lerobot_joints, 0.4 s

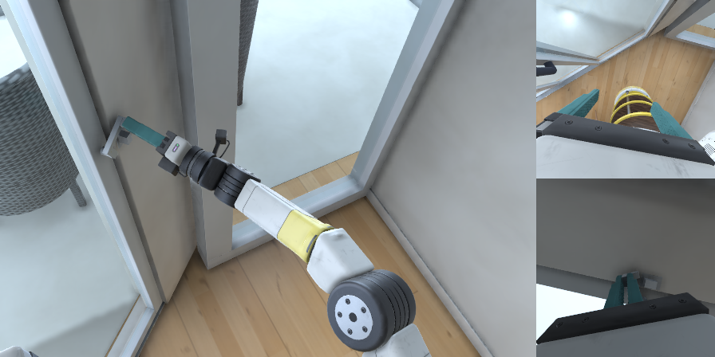R joints 6 71 21 43 -71 -30 103, 1015 -16 1127, 85 52 9, 28 -31 -91, 10. L joints -1 9 -3 70 -9 100 -4, 509 237 1314, 0 0 -100, 0 -100 0, 110. Camera 378 82 1811, 47 -34 -81, -49 -87 9
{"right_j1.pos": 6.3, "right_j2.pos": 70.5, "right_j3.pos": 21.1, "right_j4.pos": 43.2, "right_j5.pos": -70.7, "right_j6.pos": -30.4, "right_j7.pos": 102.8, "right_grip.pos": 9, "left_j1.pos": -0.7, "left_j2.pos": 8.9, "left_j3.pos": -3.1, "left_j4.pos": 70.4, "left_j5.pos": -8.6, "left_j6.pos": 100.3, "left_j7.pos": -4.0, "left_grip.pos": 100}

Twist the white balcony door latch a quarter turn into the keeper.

{"right_j1.pos": 5.6, "right_j2.pos": 72.9, "right_j3.pos": 19.5, "right_j4.pos": 38.1, "right_j5.pos": -79.6, "right_j6.pos": -26.3, "right_j7.pos": 136.0, "right_grip.pos": 0, "left_j1.pos": -0.7, "left_j2.pos": 8.9, "left_j3.pos": -3.1, "left_j4.pos": 70.4, "left_j5.pos": -8.6, "left_j6.pos": 100.3, "left_j7.pos": -3.9, "left_grip.pos": 100}
